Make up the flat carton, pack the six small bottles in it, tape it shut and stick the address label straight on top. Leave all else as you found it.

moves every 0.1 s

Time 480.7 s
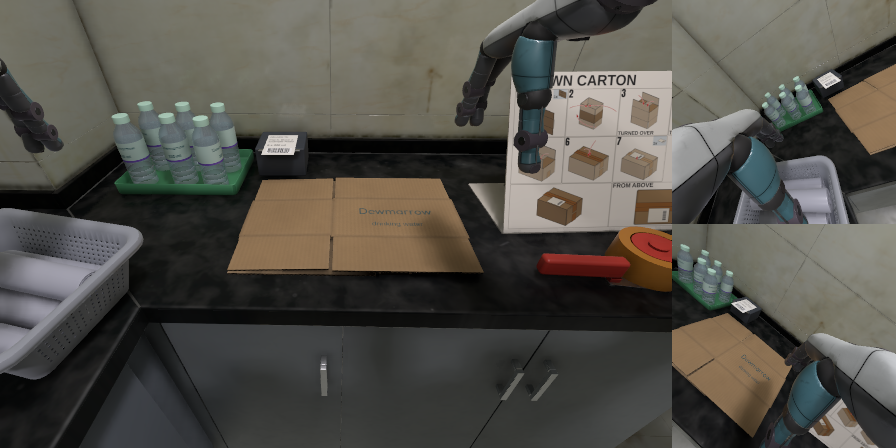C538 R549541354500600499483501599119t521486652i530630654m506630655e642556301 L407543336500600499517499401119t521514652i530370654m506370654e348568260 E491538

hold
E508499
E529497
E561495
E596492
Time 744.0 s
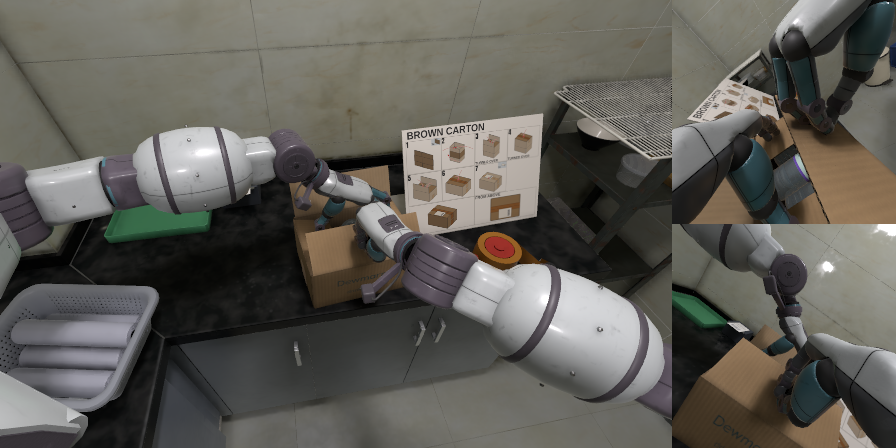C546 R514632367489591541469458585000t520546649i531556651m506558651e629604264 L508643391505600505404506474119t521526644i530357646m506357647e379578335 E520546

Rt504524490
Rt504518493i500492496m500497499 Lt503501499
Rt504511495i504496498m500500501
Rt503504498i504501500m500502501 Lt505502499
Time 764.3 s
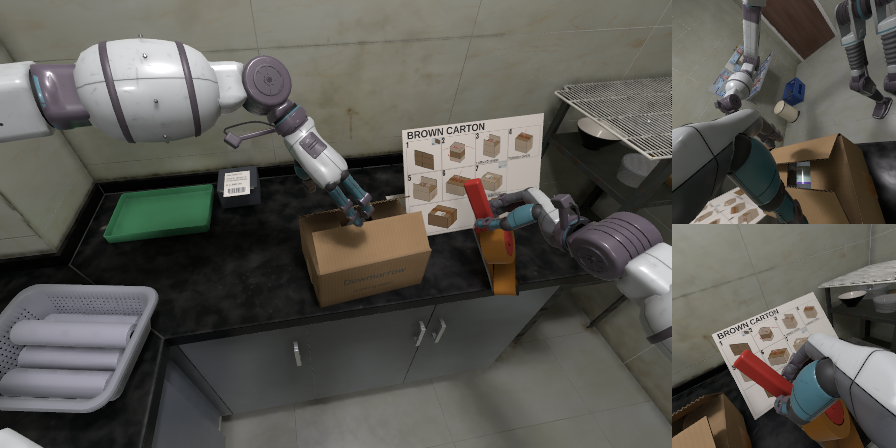C546 R582630383436567538551500586016t521542653i529577654m506578655e646600231 L497614380523595521428502570119t521514652i530370653m505370654e373545337 E520546

R500481497508516509500
R499484497508516508500
R498482498508516508500
R498482498509516508500
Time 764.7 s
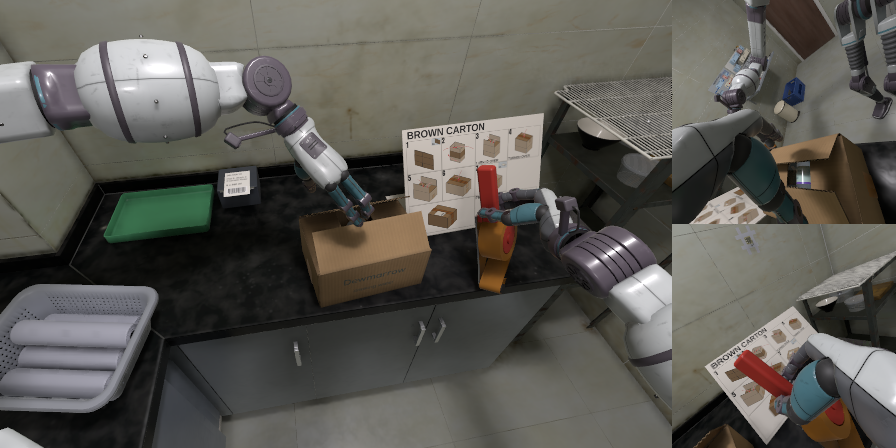C546 R582621383440552561571499570016t521542653i529578654m506578654e639612226 L497614380523595521428502570119t521514652i530370653m505370654e373545337 E520546

R497483498509516507500
R497484498510516506500e465540496
R497482498510517506500e461539499
R497482498510517506500
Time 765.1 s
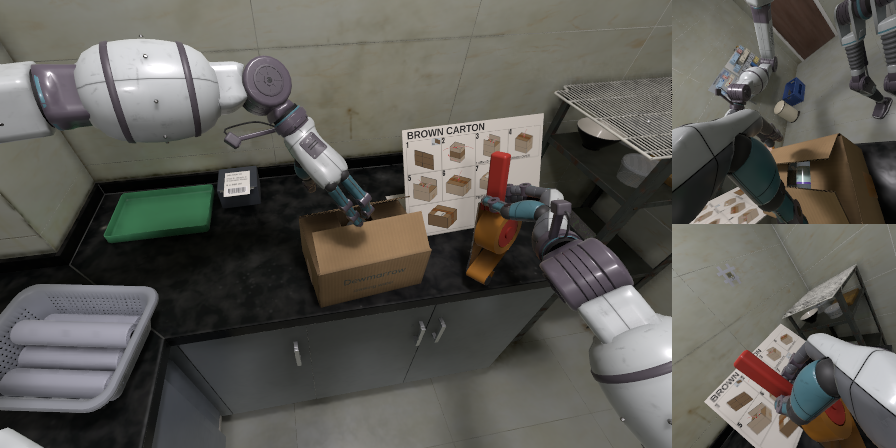C546 R582614383451538579585499553016t521542653i529577654m506578654e627627223 L497614380523595521428502570119t521514652i530370653m505370654e373545337 E520546

R497483499511516505500
R497484499511516504500
R497484499511517504500
R496483501511516504500e446531511
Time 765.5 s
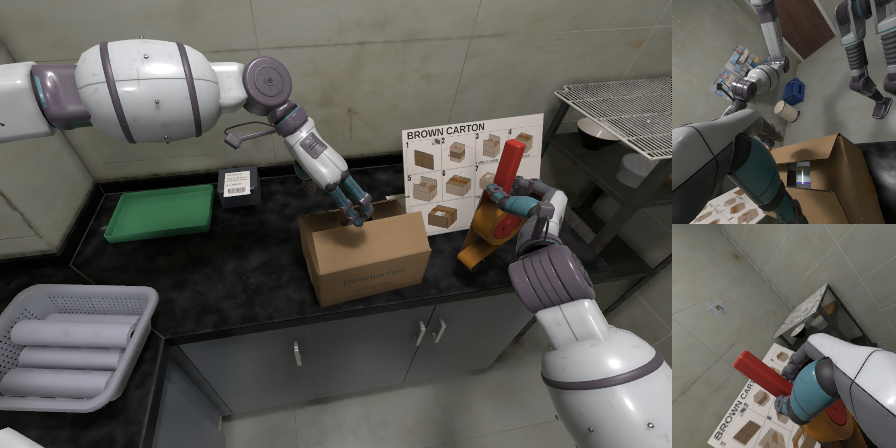C546 R582606383468522592594500533016t521542653i529578654m506578654e607642225 L497614380523595521428502570119t521514652i530370653m505370654e373545337 E520546

R496485504510514505500e450525514
R498488511507510509500e460516519
R500492519504506513500e470509524
R501495526503501517500e481501527
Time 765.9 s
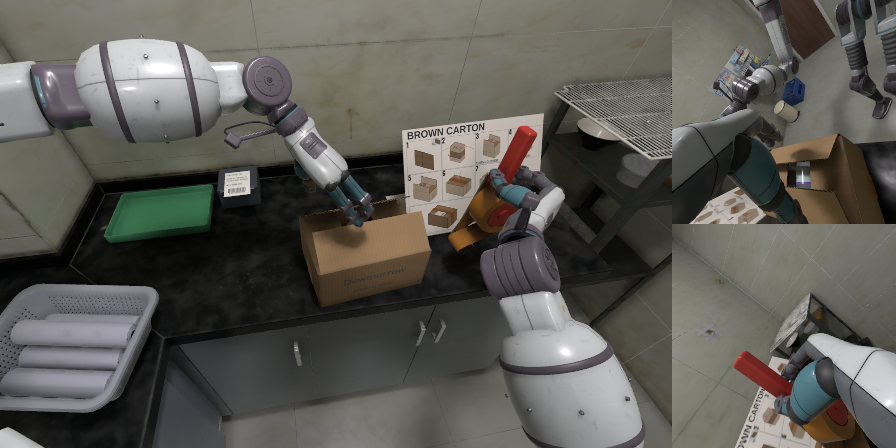C546 R582600387479509597598509520016t521542653i529577654m506577654e592649232 L497614380523595521428502570119t521514652i530370653m505370654e373545337 E520546

R502498529501498518500e488498528
R503497529500497519500e491495527
R502497528500497518500e493494526
R501497522500497515500t505531488i501478492m500488495
